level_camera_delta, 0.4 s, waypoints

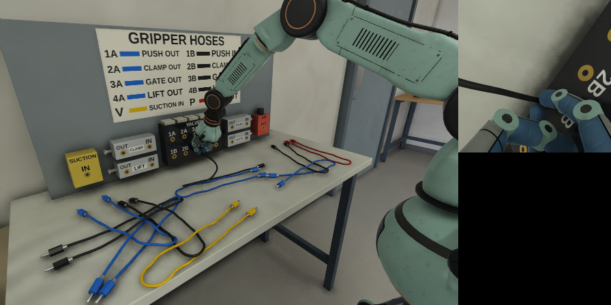R -107 351 878, -29 89 35, -57 -45 69, 20, tips 0 28 101, 9 10 148, -8 9 148. Base. Camera 413, 0 37 93, 100 1 0

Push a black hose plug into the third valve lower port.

R500501499500500500493t500500502i490485490m510480487 B500500500
